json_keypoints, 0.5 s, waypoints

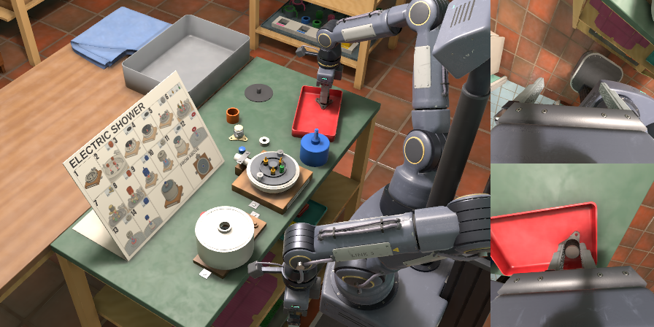R 456 -393 38, 0 0 -100, 31 -95 0, 29. L 129 369 113, 0 0 -100, 42 -91 0, 110. Base. Camera -177 1031 1277, 39 -59 -71, -84 -55 0
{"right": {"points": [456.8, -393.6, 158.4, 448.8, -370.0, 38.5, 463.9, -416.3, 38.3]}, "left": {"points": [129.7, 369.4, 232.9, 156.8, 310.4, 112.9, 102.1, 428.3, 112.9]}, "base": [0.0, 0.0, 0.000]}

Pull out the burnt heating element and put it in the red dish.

{"right": {"points": [456.7, -393.3, 155.9, 447.0, -364.5, 36.0, 465.6, -421.3, 35.8]}, "left": {"points": [129.4, 369.6, 232.9, 156.7, 310.5, 113.0, 101.9, 428.4, 112.9]}, "base": [0.1, 0.1, 0.001]}
